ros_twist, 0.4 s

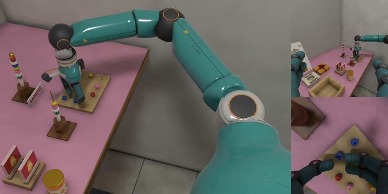R 597 -318 839, -1 0 -100, 75 -66 -1, 18, tips 0 -18 129, 12 17 130, -12 17 131. L 399 274 1151, 61 -79 -7, -80 -60 -6, 126, tips 0 75 145, 12 -74 147, -12 -74 147. Base. Camera 162 346 1654, 20 -65 -73, -96 -29 0

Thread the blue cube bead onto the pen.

right_twist: {linear: {x: -0.001, y: 0.002, z: -0.054}, angular: {x: 0.00, y: 0.00, z: 0.00}}
right_gripper: {position: 0.018}
right_thumb: {thumb_x: 0.000, thumb_y: 0.000, thumb_z: 0.000}
right_index: {index_x: 0.000, index_y: 0.000, index_z: 0.000}
right_middle: {middle_x: 0.000, middle_y: 0.000, middle_z: 0.000}
left_twist: {linear: {x: 0.000, y: 0.000, z: 0.000}, angular: {x: 0.00, y: 0.00, z: 0.00}}
left_gripper: {position: 0.126}
left_thumb: {thumb_x: 0.000, thumb_y: 0.000, thumb_z: 0.000}
left_index: {index_x: 0.000, index_y: 0.000, index_z: 0.000}
left_middle: {middle_x: 0.000, middle_y: 0.000, middle_z: 0.000}
cmd_vel: {linear: {x: 0.000, y: 0.000}, angular: {z: 0.000}}
